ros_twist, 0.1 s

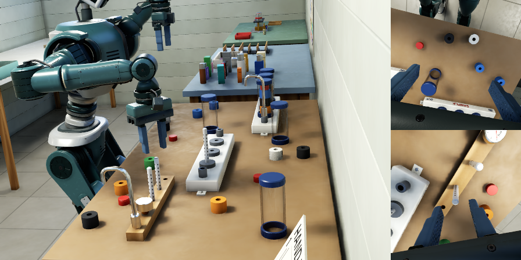R 377 -512 146, 2 1 -100, -70 -71 -2, 42. L 267 109 317, 0 0 -100, 0 100 0, 110. Base. Camera 753 -1750 588, -20 93 -30, 98 18 -8

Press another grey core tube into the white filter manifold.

right_twist: {linear: {x: 0.000, y: 0.000, z: 0.000}, angular: {x: 0.00, y: 0.00, z: 0.00}}
right_gripper: {position: 0.042}
left_twist: {linear: {x: 0.000, y: 0.000, z: 0.000}, angular: {x: 0.00, y: 0.00, z: 0.00}}
left_gripper: {position: 0.110}
cmd_vel: {linear: {x: 0.000, y: 0.000}, angular: {z: 0.00}}
